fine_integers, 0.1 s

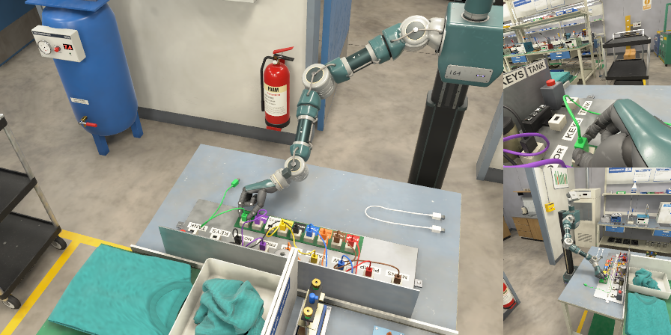R 622 -582 849, 74 -13 -66, -2 -98 18, 2, tips 20 37 123, 15 63 126, 6 45 62, -10 44 55, -22 42 50. Base. Camera 1561 -187 2003, -68 -27 -68, -32 95 -5
62150,-58190,84906,27124,898,11990,183,2016,3690,12321,1509,6252,12625,603,4495,6224,-1039,4355,5530,-2226,4211,5026,0,0,0

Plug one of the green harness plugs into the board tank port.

62141,-58140,85003,27104,899,11997,88,2015,3590,12321,1506,6362,12629,596,4493,6234,-1072,4290,5573,-2185,4210,5018,-5,24,0
